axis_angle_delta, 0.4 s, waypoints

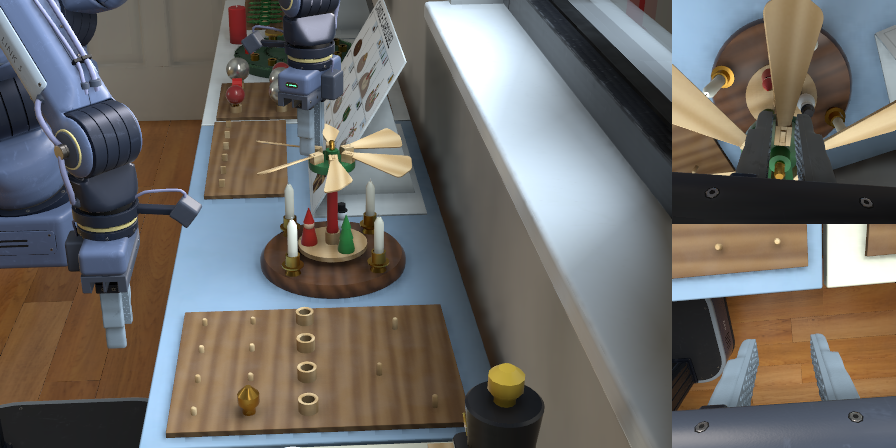R 250 -529 135, 0 0 -100, -1 -100 0, 40. L 480 -136 188, 0 0 -100, 47 88 0, 17. Base. Camera 442 -1519 743, 5 90 -44, 100 -6 -1

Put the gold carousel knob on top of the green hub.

right position: 1.4 0.0 -0.5; rotation: -0.02 -0.04 1.00 6.9
left position: -0.2 0.4 1.9; rotation: -0.01 -0.02 1.00 4.4
base: 0.0 0.0 0.0
